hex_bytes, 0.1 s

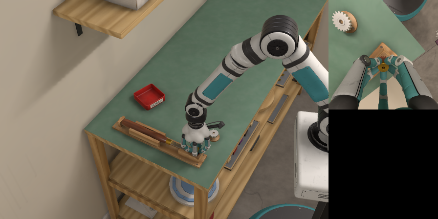R 63 1322 1030, 0 100 0, -70 0 -72, 21, tips 0 -18 147, 18 -6 147, 11 14 147, -11 15 146, -17 -5 146. Base. Camera 1393, -3 73 69, 100 5 0

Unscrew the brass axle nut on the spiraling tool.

8017F87FF80180357AF6F800800800800800800800800800800800800800800800800800800
